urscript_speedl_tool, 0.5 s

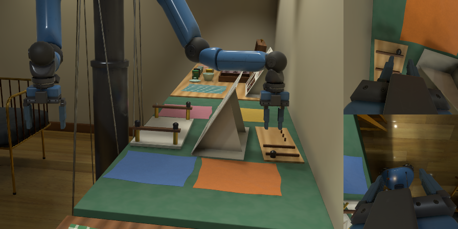R -391 375 1265, 0 100 0, -100 0 -5, 94. L 365 410 1410, 2 100 -8, -99 3 11, 36. Base. Camera 1338, 0 26 97, 100 -2 0

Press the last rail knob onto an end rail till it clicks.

speedl(in_tool([0.000, 0.000, 0.000, 0.00, 0.00, 0.00]), a=5) # right
rq_move(0) # right
speedl(in_tool([-0.005, -0.016, 0.065, -0.06, -0.08, 0.02]), a=5) # left
rq_move(157) # left
set_base([0.000, 0.000, 0.000])
